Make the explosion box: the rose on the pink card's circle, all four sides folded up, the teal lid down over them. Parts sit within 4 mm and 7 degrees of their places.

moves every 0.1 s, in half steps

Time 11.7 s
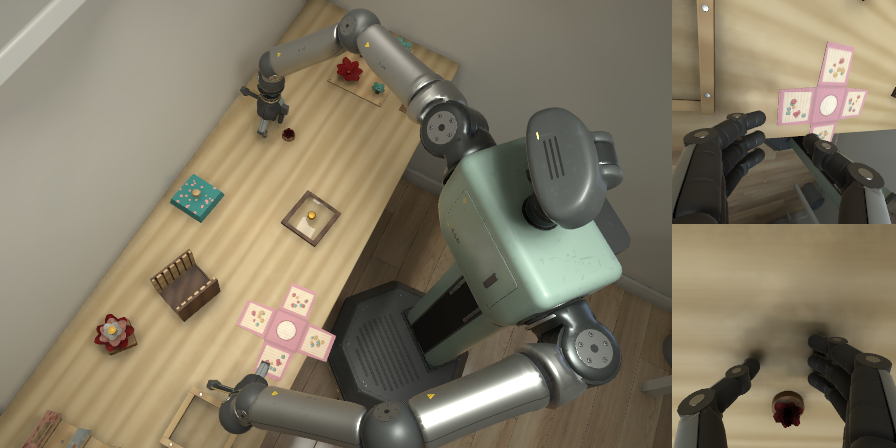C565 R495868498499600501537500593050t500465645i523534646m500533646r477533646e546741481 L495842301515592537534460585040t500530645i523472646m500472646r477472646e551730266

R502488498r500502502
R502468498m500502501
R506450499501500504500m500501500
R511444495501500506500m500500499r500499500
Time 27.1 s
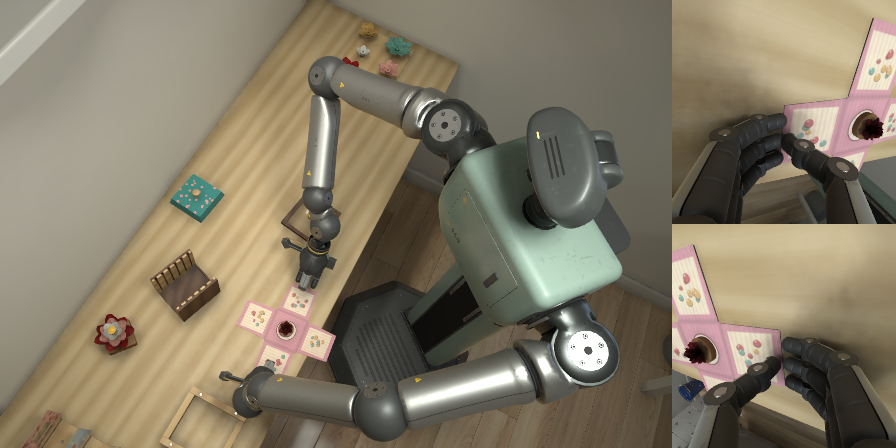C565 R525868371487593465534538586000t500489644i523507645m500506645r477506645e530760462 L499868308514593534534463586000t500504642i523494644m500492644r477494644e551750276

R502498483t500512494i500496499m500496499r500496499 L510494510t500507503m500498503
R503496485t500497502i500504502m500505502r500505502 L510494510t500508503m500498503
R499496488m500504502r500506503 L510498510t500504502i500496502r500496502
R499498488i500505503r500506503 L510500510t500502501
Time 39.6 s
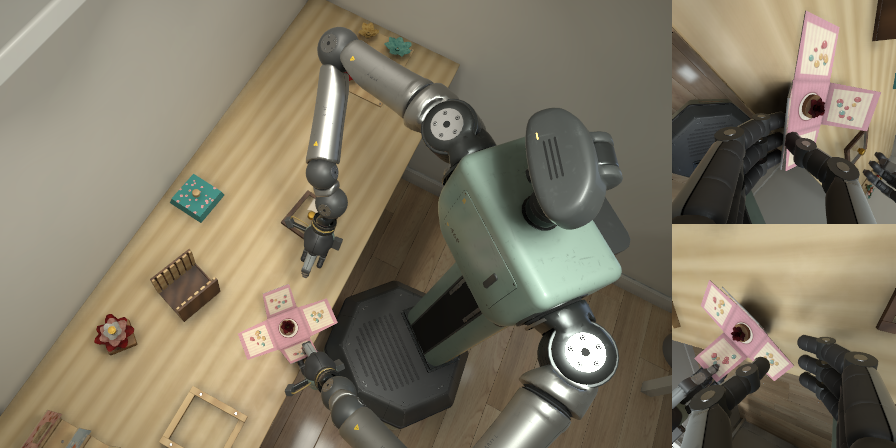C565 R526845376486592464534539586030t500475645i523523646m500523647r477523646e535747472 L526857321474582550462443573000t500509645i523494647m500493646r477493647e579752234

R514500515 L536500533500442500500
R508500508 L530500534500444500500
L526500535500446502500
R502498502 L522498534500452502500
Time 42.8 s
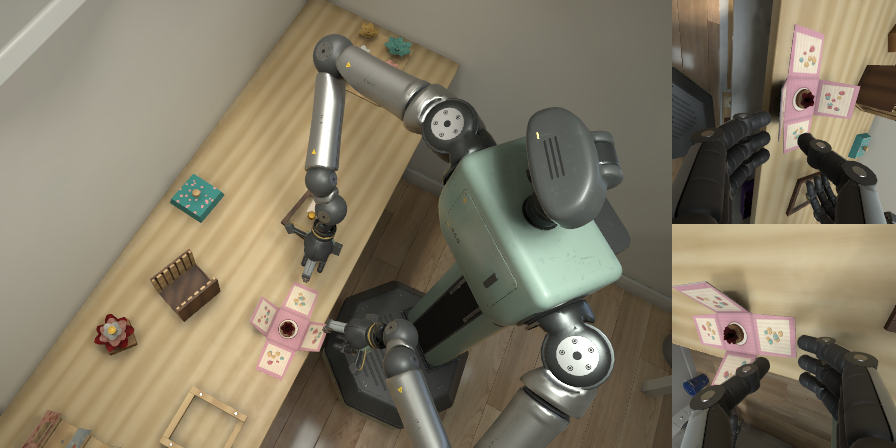C565 R526849374487593465534538586030t500475645i523523646m500523647r477523646e532749469 L542845331448583521424444534029t500524645i523477646m500477646r477477647e587769237

L487494423479552488500
L463502400476572485500
L441508394476584483500
L414510401480594484500e453414500
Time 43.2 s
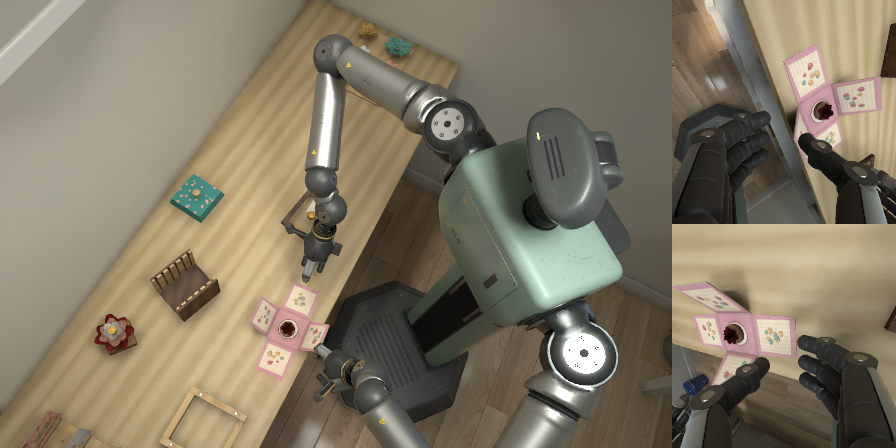C565 R526849374487593465534538586030t500475645i523523646m500523647r477523646e532749469 L532847310471592528451461578030t500525645i523477646m500477646r477477647e586753229

L395510417486598485500
L390508449493592487500e399440570
L396508476497584488500e383442607
L404504501502576491500e389458632
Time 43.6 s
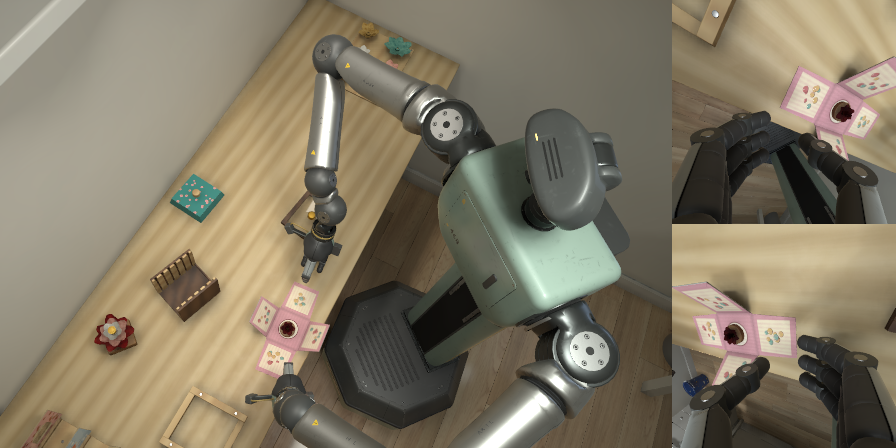C565 R526849374487593465534538586030t500475645i523523646m500523647r477523646e532749469 L509849301501594533507467594030t500525645i523477646m500477646r477477647e566739242

L416502525507568494500e406490645
L442500532507550496500e438508623
L473496516504524499500e468504569
Le492502520
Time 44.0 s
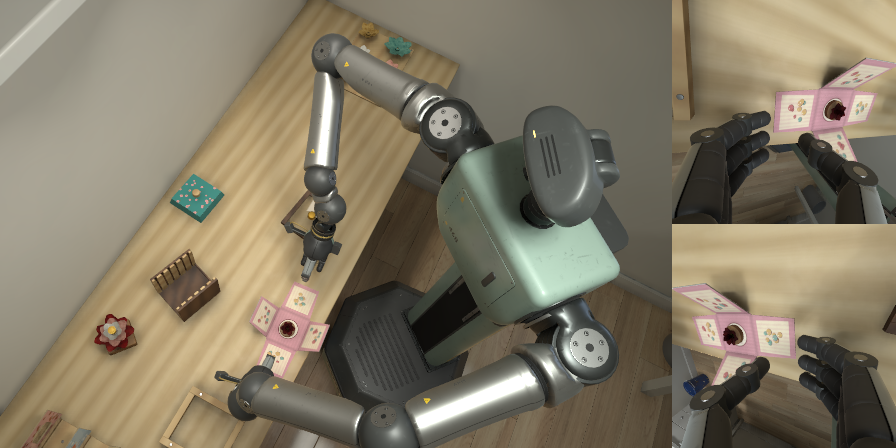C565 R526849374487593465534538586030t500475645i523523646m500523647r477523646e532749469 L499849306514593535534462586030t500525645i523477646m500477646r477477647e552737266

hold
hold
hold
hold
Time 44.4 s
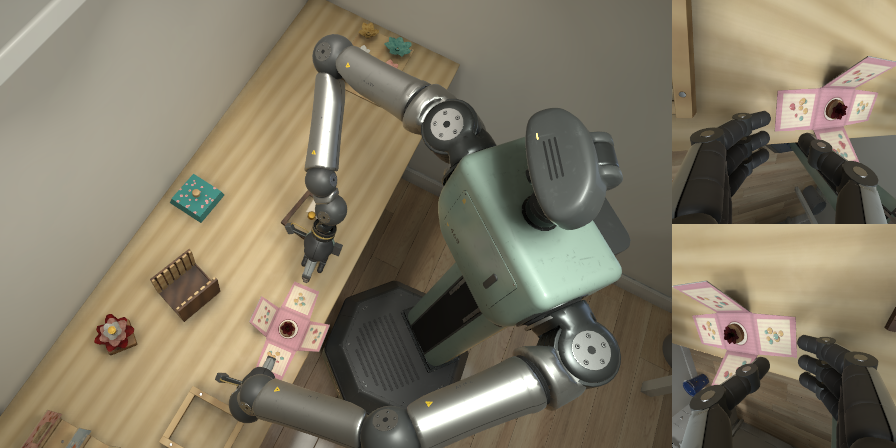C565 R526849374487593465534538586030t500475645i523523646m500523647r477523646e532749469 L499849305514593535534462586030t500525645i523477646m500477646r477477647e552737265

R500500502 L503498503
R500500502
hold
hold
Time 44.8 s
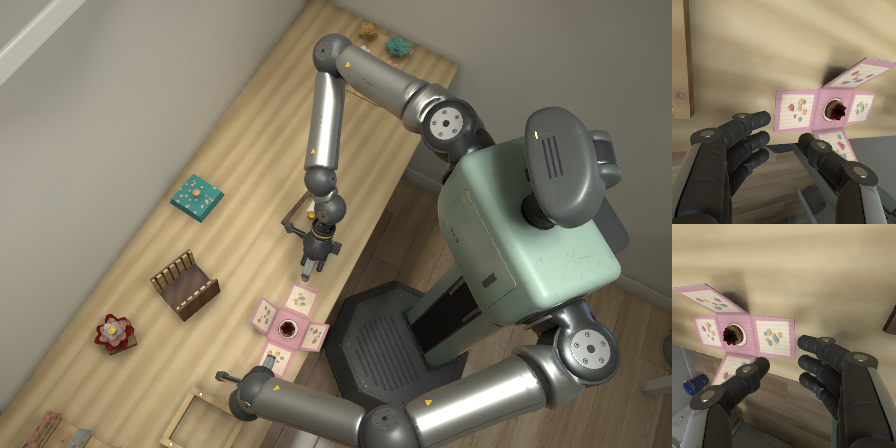C565 R526850374487593465534538586030t500475645i523523646m500523647r477523646e532749469 L499849306514593535533462586030t500525645i523477646m500477646r477477647e552737265

hold
R506516499t500502500i500499500m500498500r500499500 L506516507500502500500t500498500i500501500m500501500r500502500
R508532498500502500500t500505500i500495500m500495500r500495500 L507534513t500495500i500505500m500504500r500505500
R505542495 L509544512r500505500
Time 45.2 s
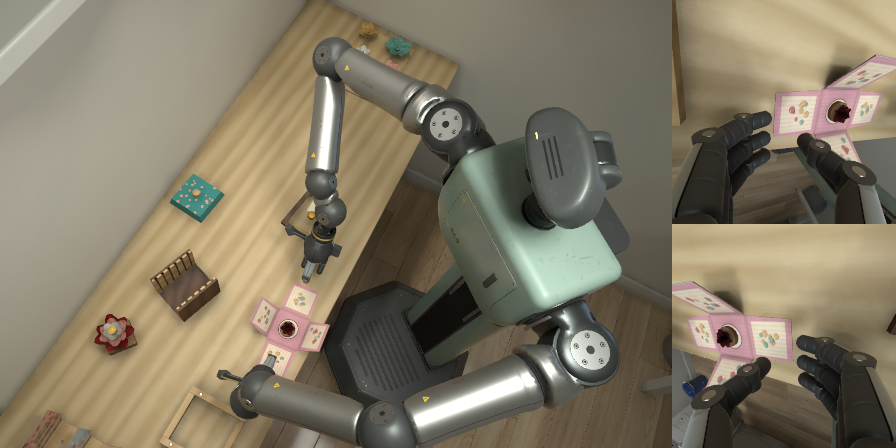C565 R527854374487593465534538586025t500478645i523521646m500520647r477521646e532751468 L499854307514593535534462586026t500522645i523479646m500479646r477480647e552740268

R502544491t500505500i500495500m500495500r500495500 L506544509t500495500i500505500m500504500r500505500
R500542490t500505500i500495500m500495500r500495500 L508542506t500495500i500505500m500504500r500505500
R500538492t500505500i500495500m500495500r500495500 L505538505t500495500i500505500m500504500r500505500
R501532494t500505500i500495500m500495500r500495500 L505530505t500495500i500505500m500504500r500505500
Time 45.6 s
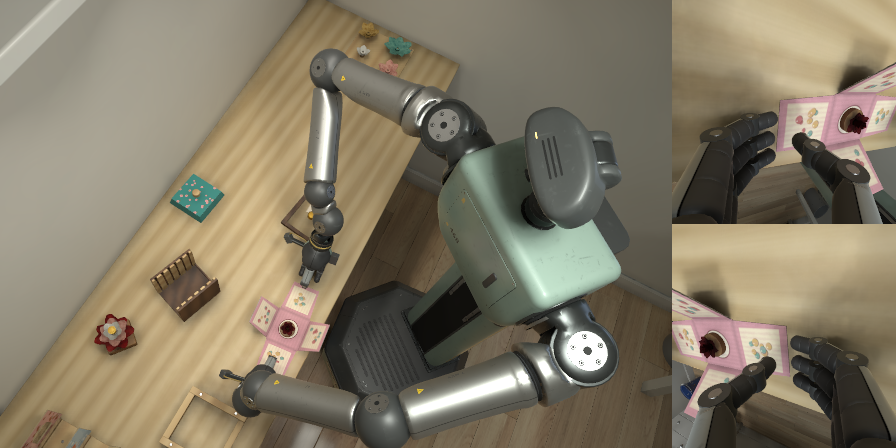C565 R526864372486593465535538586014t500483645i523515646m500515647r477515646e531757465 L500863309514593535534462586016t500517645i523485647m500483646r477485647e552747272

R501528496t500505500i500495500m500495500r500495500 L505524505t500495500i500505500m500504500r500505500
R502522498t500505500i500495500m500496500r500495500 L504518501t500495500i500504500m500504500r500504500
R501514496t500507498i500496499m500496499r500496499 L504514501i500503500m500504500
R502510498t500501500i500499500m500499500r500499500 L504510501t500499500i500501500m500499500r500501500
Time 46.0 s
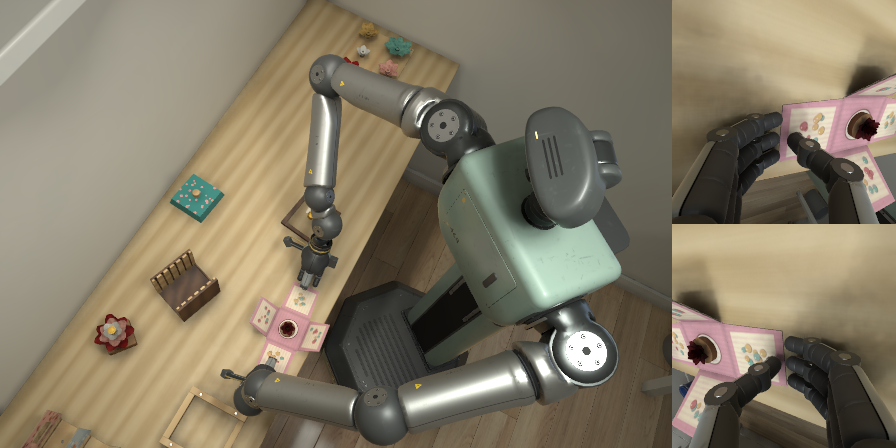C565 R526868372486593465534538586002t500489644i523509646m500509646r477509646e531759463 L500867309514593535534462586006t500512645i523490646m500488646r477490646e552751275

R502510498t500503499i500499500m500499500r500499500 L504510501t500495498i500502499m500501500r500503499
R502508498t500509496i500496499m500496499r500496499 Lt500499500i500500501m500501501r500499500
Rt500514493i500494498m500494498r500494498 Li500499501m500501502
Rt500498501i500503502m500504502r500503502 Lr500497501
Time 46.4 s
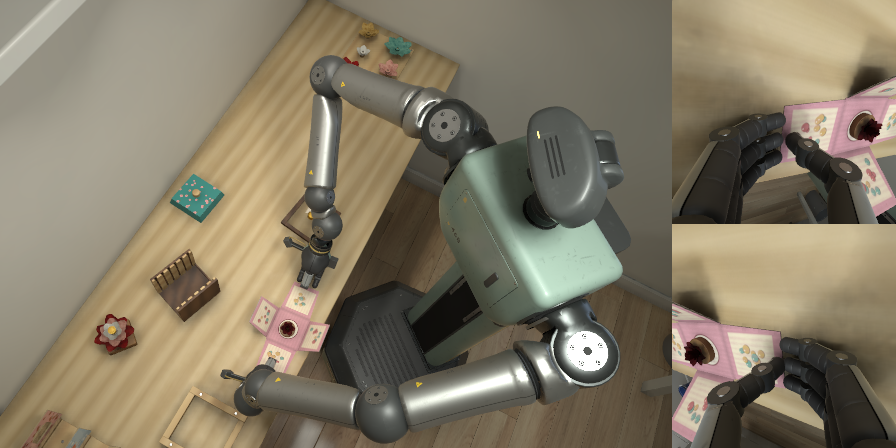C565 R526868372486593465534538586000t500493642i523504644m500506644r477504644e531760462 L500868309514593535534463586001t500511645i523492645m500492645r477492645e552752276

Ri500506503r500506503 Li500497502r500497502
R501504496i500506502m500506503r500506502 Li500496502m500497502r500496502
R504504491i500506502m500506503r500506502 L510502506
R505502485i500506502m500506503 L512500509i500495502m500496502r500495502
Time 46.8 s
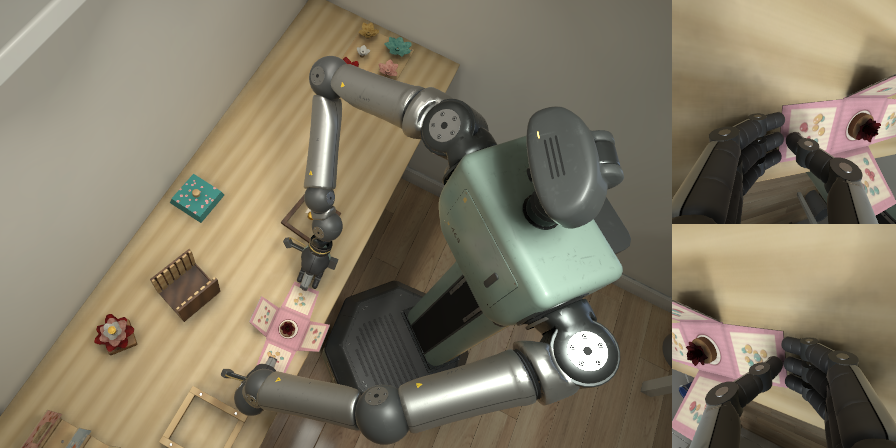C565 R526868371486593465535538586001t500489644i523508645m500508645r477508645e531760462 L501867310514593535534463586002t500511645i523491646m500492646r477491646e552752275

R504502483m500506504r500506503 L512500509m500496502r500496502
R503504485i500505502m500506503 L510502510r500496502
R503506485i500505502m500506503 L510504510
R501506485i500504502r500504502 L511504512m500498501r500498501
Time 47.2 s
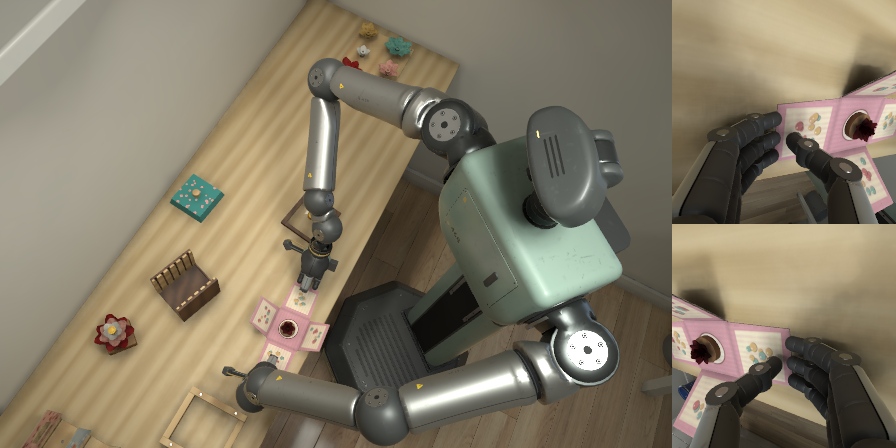C565 R526867370486593465534537586004t500489644i523511646m500511646r477511646e530761461 L501867311513593534534463587005t500511645i523488647m500488647r477488647e552751274

R501502487 L510500510
R503496487 L510494508i500501500
R503486487i500501501m500502502r500501501 L508484508m500502500r500502500
R501474487i500499500 L509472510i500504499m500504499r500503499
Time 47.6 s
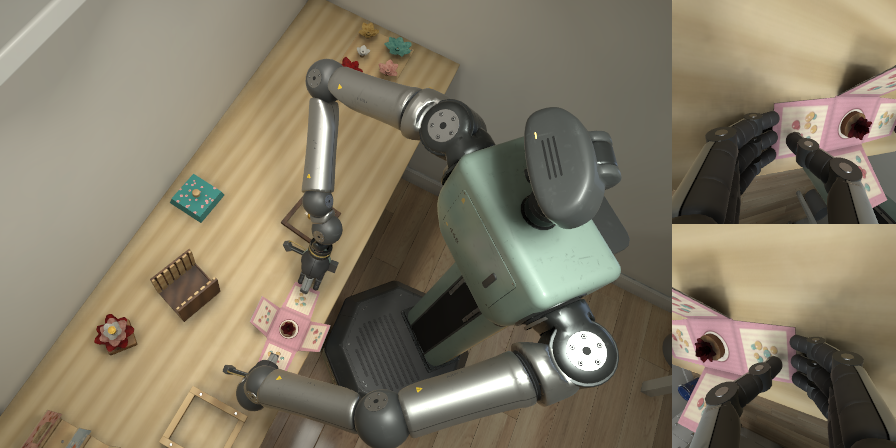C565 R526866368487593466534537586009t500489644i523516649m500516649r477516649e529761460 L501865312514593534534463586008t500511645i523486648m500485649r477485649e552749273

R497462486i500496499m500498500r500497499 L509460514i500505498m500505498r500505498
R496454482i500494499m500495499r500495499 L512456518m500506498r500506498
R492454475i500492498m500494498r500493498 L514458526i500506497m500507497r500507497
R489458470i500491497m500492497r500492497 L515462531i500506497m500507497r500507497
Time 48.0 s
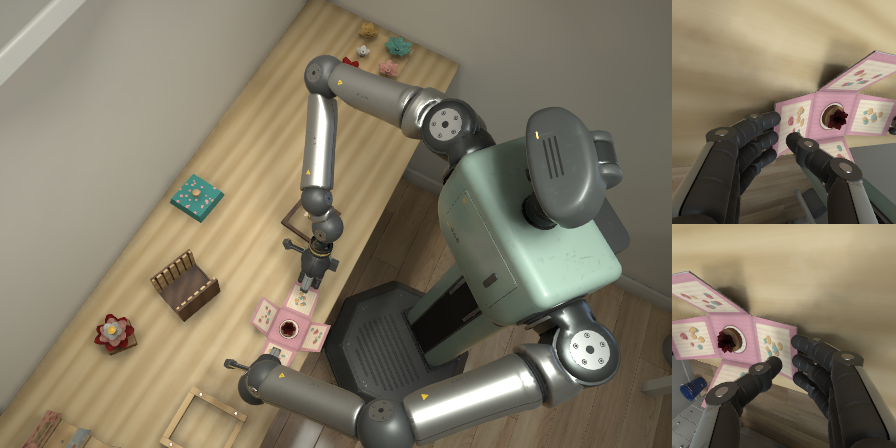C565 R525857366487593466535536587010t500489644i523517649m500517650r477516649e528758461 L503856314513593534534464587007t500511645i523488647m500487648r477486648e552742269

R488466466i500490496m500491496r500491497 L516470533i500506498m500508497r500508498
R489476468i500489496m500490496r500490497 L515480529i500505498r500508498
R493494479i500489496m500490496r500490497 L510498516i500500501m500507498
R498512492 L502516502i500498501r500506499
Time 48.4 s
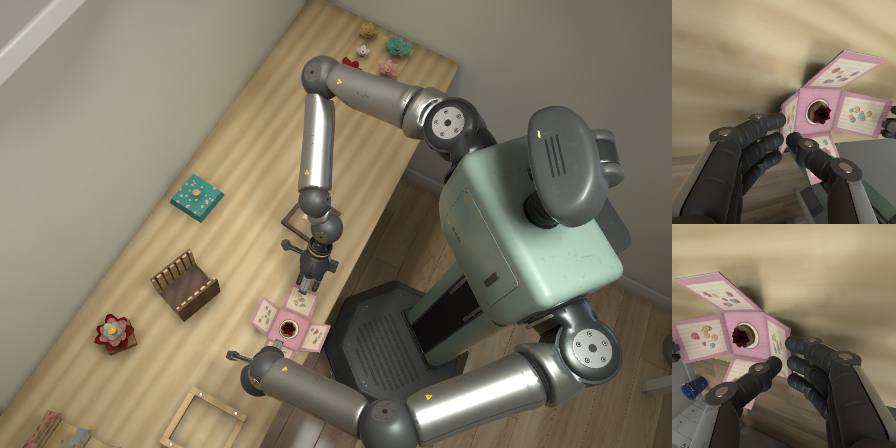C565 R524853364487593466534536587003t500489645i523509646m500510646r477509646e526756459 L504851317514593533534464587001t500511645i523492646m500493645r477493645e551738268

R503524503i500493498m500494498 L500528490
R504526507 L497532486m500501500r500502501
R505518513 L496522484r500501501
R508506517r500498500 L496508482m500500501
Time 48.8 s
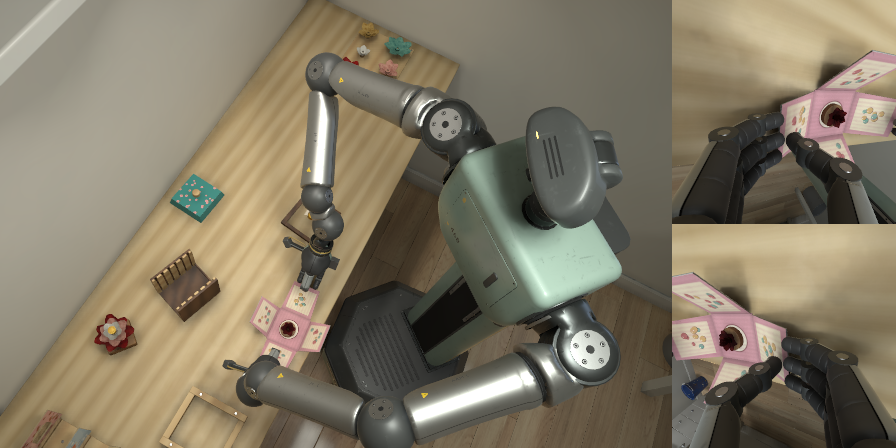C565 R525857368487593465535537586000t500489645i523506645m500506645r477506645e529757462 L502856312515593534534463586000t500511645i523491646m500493645r477493646e551742269

R507498513i500497499m500500501 L499500486m500499501r500501500
R508496506i500503501m500503501r500503501 Lm500497501r500498500
Ri500505502m500504501r500504501 Lr500497500
Ri500505502m500503501r500504501
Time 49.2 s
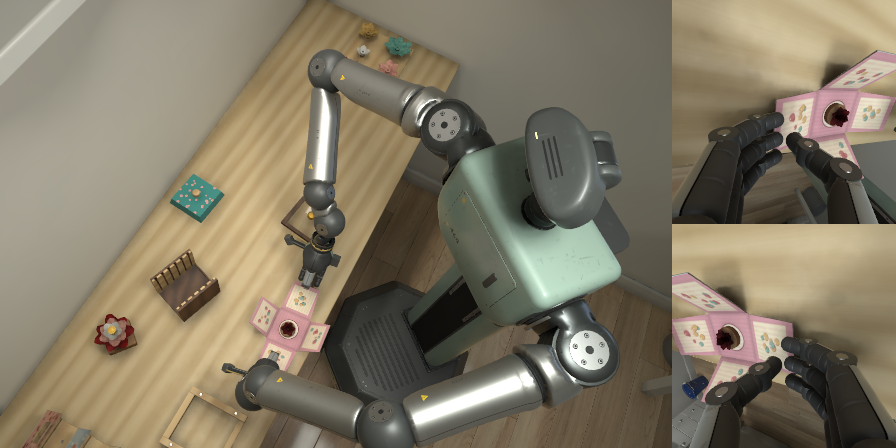C565 R526857369486593465534538586002t500489645i523507646m500508646r477508646e530756464 L502856311514593535534462586003t500511645i523491646m500491646r477492646e552742268

hold
Lm500499500
R502498498 L502498498
Ri500501500
hold
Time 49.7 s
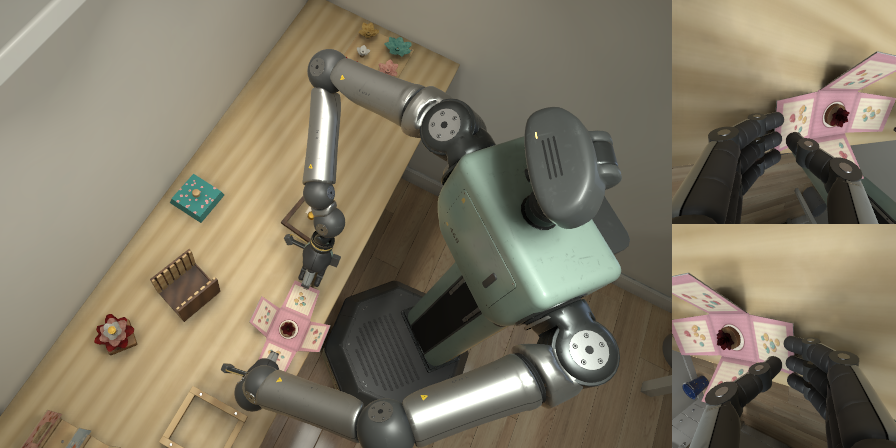C565 R526857369486593465535538586003t500489645i523510646m500510647r477509646e530756464 L501856311514593535534462586004t500511645i523491646m500490646r477491646e552742268

hold
R500506516t500496500i500504500m500504500r500504500 L513518485t500504500i500496500m500497500r500496500
R497512533t500493500i500507500m500507500r500508500 L520536473t500507500i500492500m500493500r500492500
R497516540t500490500i500510500m500511500r500511500 L520530481t500510500i500490500m500490500r500489500
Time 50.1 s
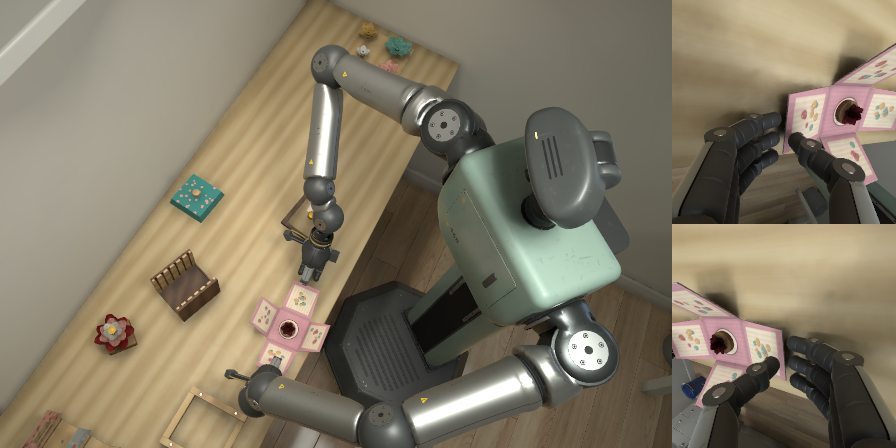C565 R526859374486593465534538586011t500485645i523514646m500514647r477514646e532755466 L504861308514593535534462586011t500515645i523486646m500486646r477486646e553744267

R495516534t500489500i500510500m500511500r500511500 L512514499t500511500i500489500m500489500r500489500
R492518508e494502493 L509508512
R490518482 L508508517
R489514472i500502500 L508506517
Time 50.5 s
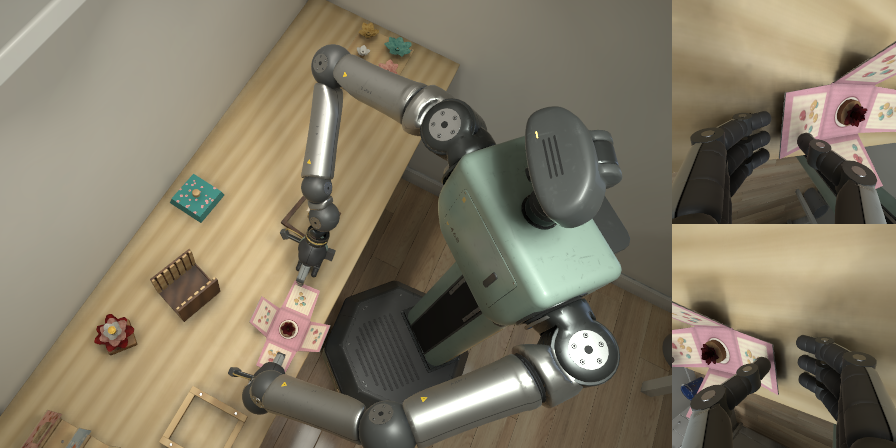C565 R523863374486593465534538586029t500476645i523522646m500523647r477523646e532755466 L505863310514593535534462586029t500524645i523477646m500477646r477477646e553746268

R495508479 L509506512
R496506484 L509504510
R498506484 L508502508
R498506484
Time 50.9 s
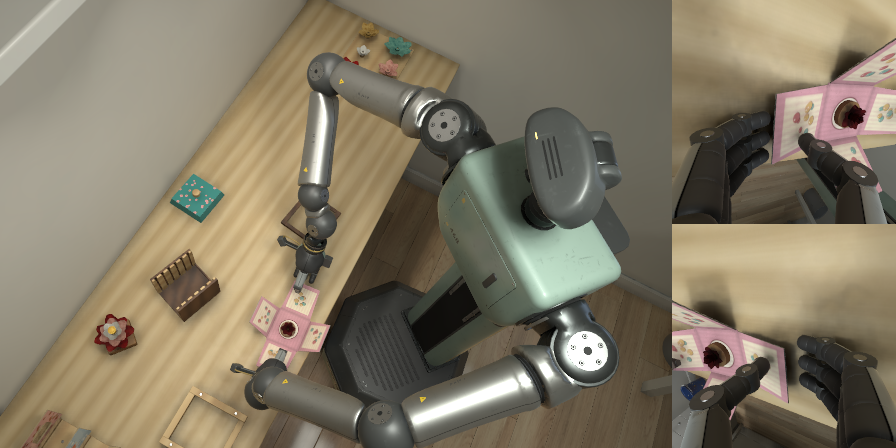C565 R522865370486593465534538586030t500475645i523523646m500523647r477523646e530758463 L506864313514593535534462586030t500525645i523477646m500477646r477477646e553747268

R496506484
R495504487
R498500490
R501498496
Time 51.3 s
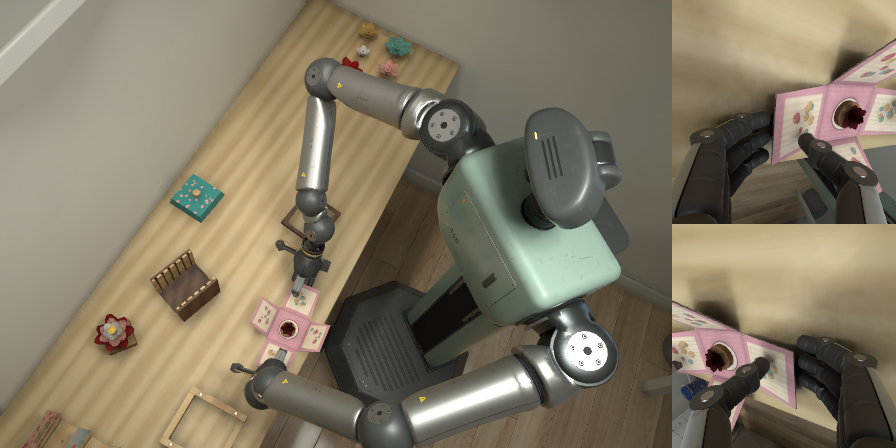C565 R521865368487593465534538586030t500475645i523523646m500523647r477523646e529759460 L506864312514593535534462586030t500525645i523477646m500477646r477477646e553747268

hold
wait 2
Rt500501500i500499500m500498500r500499500 Lt500498500i500501500m500501500r500501500
Rt500504500i500495500m500495500r500496500 Lt500495500i500504500m500505500r500504500
hold
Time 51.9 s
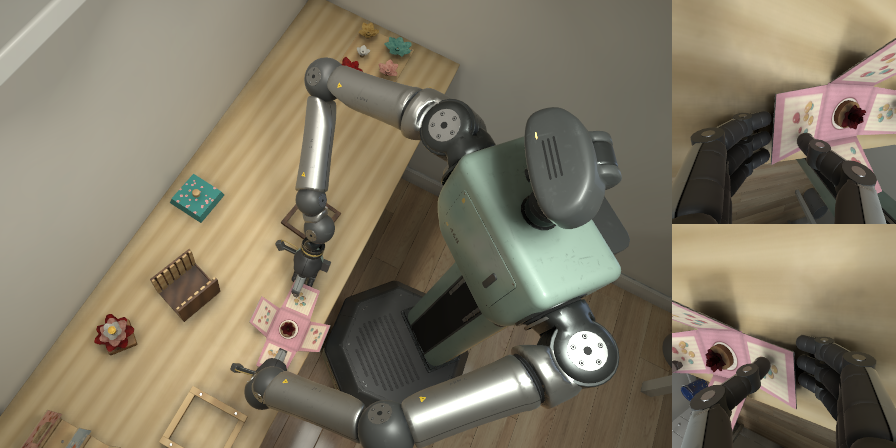C565 R521865368486593465534538586026t500477645i523521647m500521647r477521646e529759460 L506864313514593535534462586026t500522645i523479646m500479647r477479646e553747268

Rt500504500i500495500m500495500r500496500 Lt500495500i500504500m500505500r500504500
Rt500504500i500495500m500495500r500496500 Lt500495500i500504500m500505500r500504500
Rt500504500i500495500m500495500r500496500 Lt500495500i500504500m500505500r500504500
Rt500504500i500495500m500495500r500496500 Lt500495500i500504500m500505500r500504500
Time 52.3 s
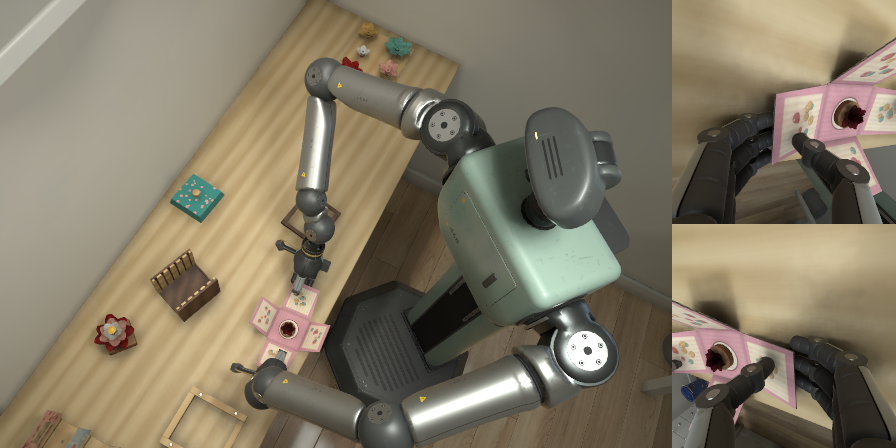C565 R521865368486593465534538586016t500481645i523515647m500515647r477517646e529759460 L506864313514593535534462586015t500517645i523483646m500485647r477483646e553747268

Rt500504500i500495500m500495500r500496500 Lt500495500i500504500m500505500r500504500
Rt500504500i500495500m500495500r500496500 Lt500495500i500504500m500505500r500504500
Rt500504500i500495500m500495500r500496500 Lt500495500i500504500m500505500r500504500
Rt500504500i500495500m500495500r500496500 Lt500499500i500504500m500501500r500504500
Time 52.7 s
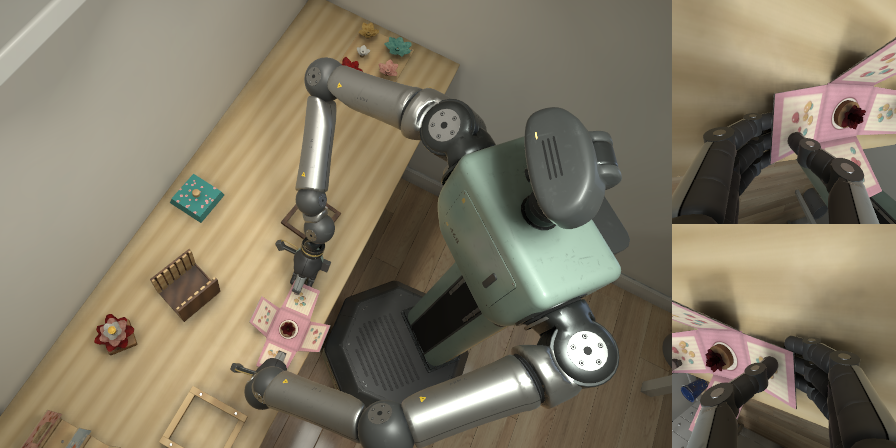C565 R521865368486593465534538586008t500485645i523510647m500511647r477513646e529759460 L506864313514593535534462586007t500513645i523487646m500489647r477487646e553747268

Rt500499500i500495500m500499500r500496500 Li500505500r500504500
Ri500495500m500500499r500496500 Li500505500r500499500
Ri500500499r500495500 Lt500496499i500500499m500503499r500500499
Rr500495500 Lt500492497i500501499m500504499r500502499
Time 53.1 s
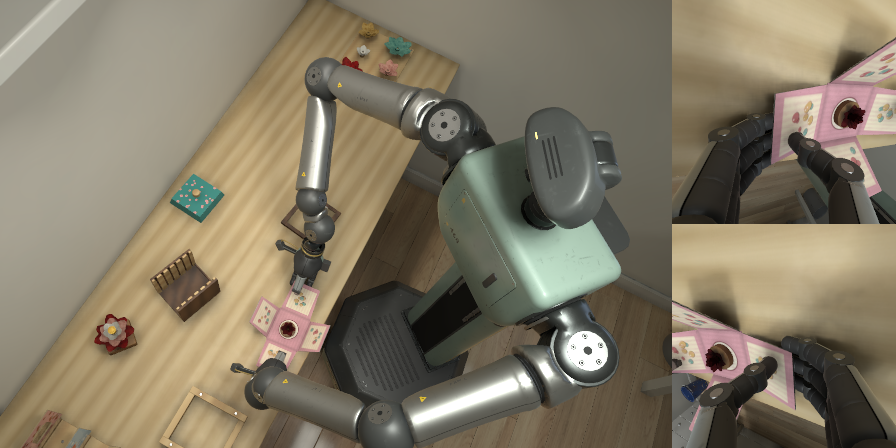C565 R521865368486593465534538586009t500484645i523507647m500510646r477509647e529759460 L506864313514593535534462586006t500513645i523489647m500489647r477488646e553747268

Rt500501500i500498499m500499500r500500499 Lt500490496i500502498m500506498r500504499
Rt500505498i500496499m500497499r500500499 Li500504498
Rt500509497i500494499m500496499r500498498 Lr500504499
Rt500509497m500496499r500497499
R501492496r500496499 L504492501
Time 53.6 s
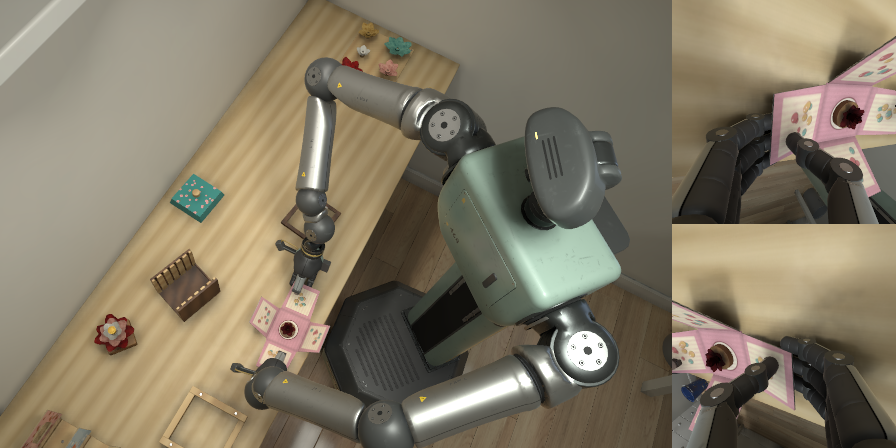C565 R521865368486592465534538586006t500485644i523506647m500509646r477509646e529759460 L506864313514593535534462586003t500511644i523489646m500490647r477489646e553747268

R501486494 L505486503
R500482490i500495498m500496498 L506484507
R497480486r500496499 L507482511
R496478482t500506498i500495498m500496499 L507480515
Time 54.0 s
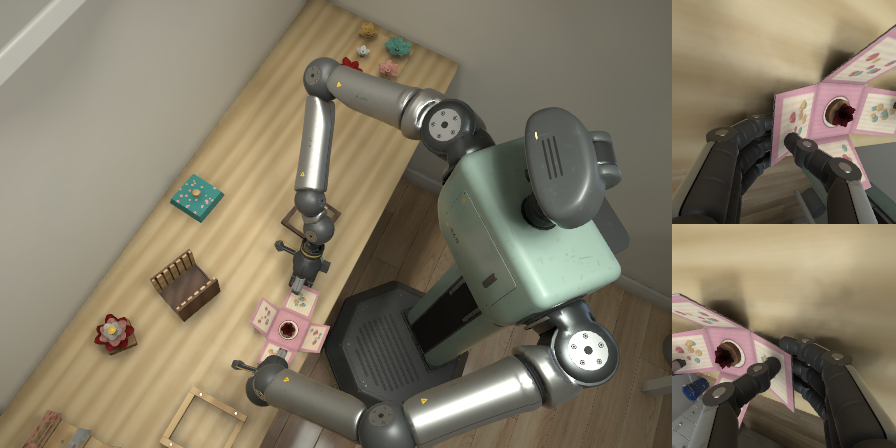C565 R520862366486593465534538586002t500488644i523504646m500507646r477507646e527758460 L507861314514593535534462586000t500509644i523490646m500491646r477490646e553744267

R495476479 L510478518t500495498i500503499m500505498r500503498
R492474473i500495498 L514476524r500504498
R490474465m500497499r500497499 L515476531
R489480459i500495498m500497499 L517478539t500497499r500503499
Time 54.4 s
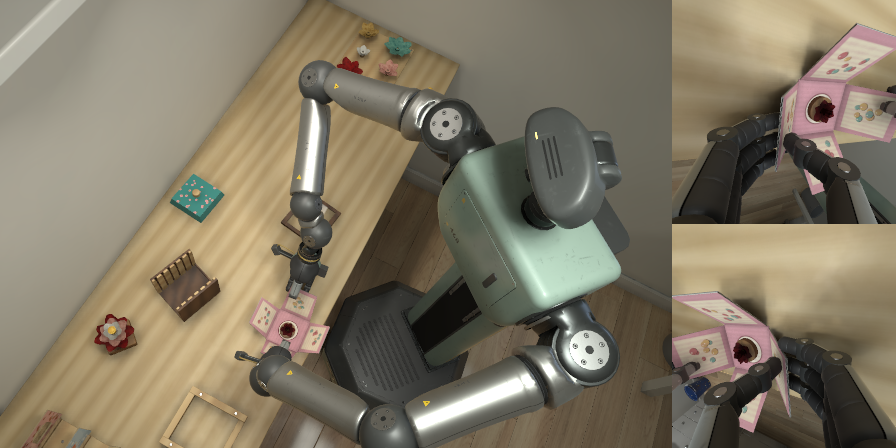C565 R518857361486593465534538586000t500489643i523504646m500506646r477506646e524758456 L509856319514593535534463586000t500508643i523491645m500492646r477491645e553741266

R485484454i500494498 L520484543
R485492450 L521492547
R485502452 L520500545
R488508458t500505498i500495498 L520508541t500495498i500501500r500502500
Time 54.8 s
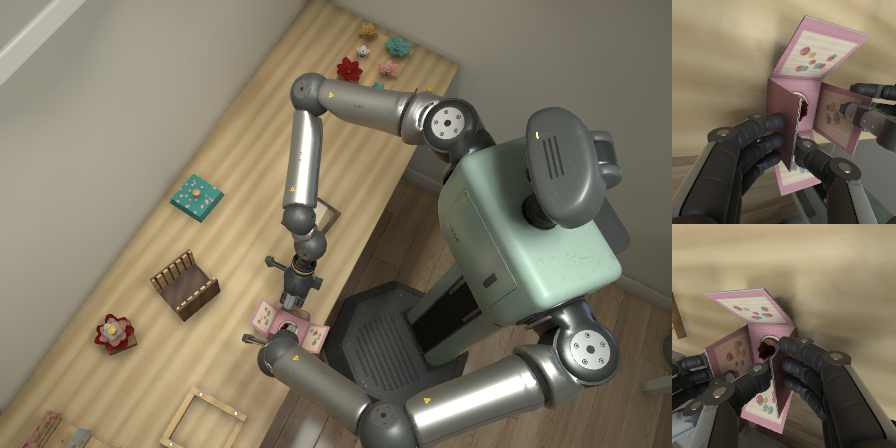C565 R514855352486593465535538586001t500486644i523504646m500505645r477505646e520760448 L513854329514593535534463586001t500510644i523492645m500492646r477491645e552740268

R492514465m500499500r500499500 L516510533r500501500
R497512476t500509497m500501501r500501501 L512510524i500500501m500503499
Rm500499500r500499500 Lt500489495i500502500m500505499
R502508491
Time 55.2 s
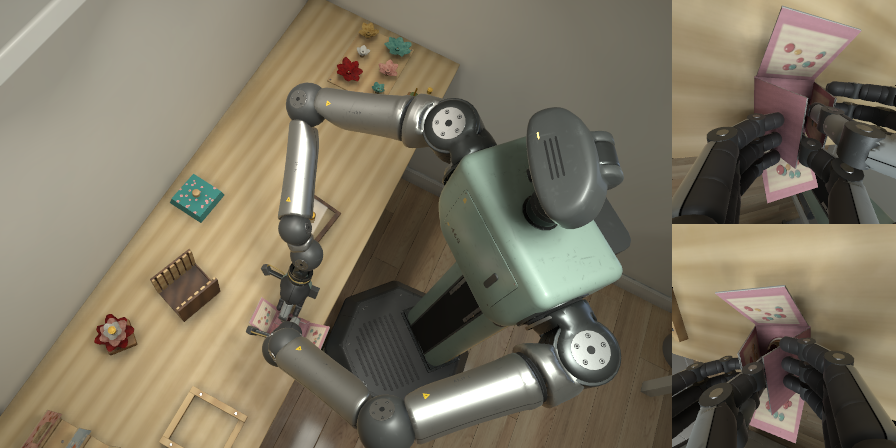C565 R512855348486593467535536586007t500480647i523505646m500505645r477505645e518761443 L514855332513594533534465587008t500515647i523491645m500490646r477490645e551741270

L504506509
hold
Rt500515494
R505504497t500513495i500497499m500501500r500501500 L503504503t500489495i500501500m500503500r500501500
